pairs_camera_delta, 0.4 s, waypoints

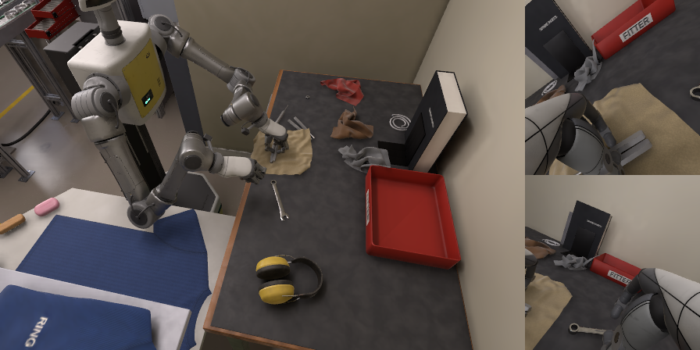R -26 7 1015, 37 42 83, 92 -6 -38, 8, tips 17 34 123, 18 69 124, 7 47 80, -11 44 71. L 53 -92 1201, 1 63 77, -99 -9 8, 0, tips 18 -39 123, 19 -63 124, 7 -49 68, -11 -46 61. Base. Camera 1820, -1 -62 -78

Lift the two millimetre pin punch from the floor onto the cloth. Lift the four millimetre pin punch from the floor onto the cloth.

R: position x=+0 y=+0 z=+0 grip=+1 thumb thumb_x=+0 thumb_y=+0 thumb_z=+0 index index_x=+0 index_y=+0 index_z=+0 middle middle_x=+0 middle_y=+1 middle_z=+0 ring ring_x=+0 ring_y=+0 ring_z=+0 | L: position x=+0 y=+0 z=+0 grip=+7 thumb thumb_x=-1 thumb_y=+5 thumb_z=+0 index index_x=-1 index_y=-5 index_z=+0 middle middle_x=+0 middle_y=+1 middle_z=+5 ring ring_x=+0 ring_y=+1 ring_z=+4 | base forward=+0 left=+0 turn_left=+0.0
